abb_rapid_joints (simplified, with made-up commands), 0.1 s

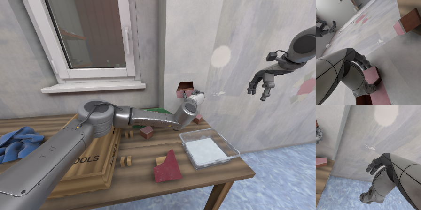R joints 66 106 -37 91 -90 85 -150, 526 -537 1062, 0 1 -100, 92 -39 0, 66, tips 12 10 134, 25 92 136, 7 92 135, -11 44 71. L joints 97 10 -90 79 -12 -53 29, 708 -301 1008, 100 0 3, 0 99 -10, 47, tips 13 -19 134, 26 -80 136, 7 -84 135, -11 -47 60. Torso joints 509. Base. Camera 145 -18 1238, 88 -13 -45, -15 -99 0
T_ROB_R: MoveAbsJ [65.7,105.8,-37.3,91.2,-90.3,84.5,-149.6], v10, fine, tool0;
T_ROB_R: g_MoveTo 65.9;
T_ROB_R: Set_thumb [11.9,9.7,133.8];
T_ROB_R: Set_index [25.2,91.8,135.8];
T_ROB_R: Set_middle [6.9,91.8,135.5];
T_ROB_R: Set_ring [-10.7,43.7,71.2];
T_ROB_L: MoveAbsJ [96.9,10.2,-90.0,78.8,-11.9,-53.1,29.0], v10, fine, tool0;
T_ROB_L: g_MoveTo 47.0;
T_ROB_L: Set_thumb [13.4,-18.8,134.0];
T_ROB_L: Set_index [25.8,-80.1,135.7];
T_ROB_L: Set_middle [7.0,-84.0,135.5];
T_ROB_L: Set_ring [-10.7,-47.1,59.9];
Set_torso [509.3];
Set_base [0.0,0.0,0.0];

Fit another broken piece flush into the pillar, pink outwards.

T_ROB_R: g_MoveTo 66.0;
T_ROB_R: Set_thumb [12.1,9.8,133.9];
T_ROB_R: Set_index [25.7,91.4,135.9];
T_ROB_R: Set_middle [6.9,92.1,135.5];
T_ROB_R: Set_ring [-10.8,43.7,70.4];
T_ROB_L: MoveAbsJ [96.9,10.2,-90.0,78.8,-12.0,-53.2,29.0], v10, fine, tool0;
T_ROB_L: g_MoveTo 46.9;
T_ROB_L: Set_thumb [13.4,-17.8,134.0];
T_ROB_L: Set_index [25.8,-81.1,135.6];
T_ROB_L: Set_middle [7.0,-85.0,135.5];
T_ROB_L: Set_ring [-10.7,-47.2,59.9];
Set_base [0.1,0.1,0.0];
